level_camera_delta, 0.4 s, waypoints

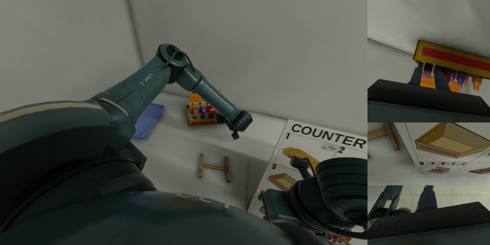R 211 371 51, 0 100 -1, 99 0 -16, 0. L 187 405 490, -6 54 84, -100 3 -9, 28. Base. Head 42 44. Camera 462, 0 69 72, 100 0 0

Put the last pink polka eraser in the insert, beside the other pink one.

R500500500500500500540 L492468478500500500532 B500500500 E499500
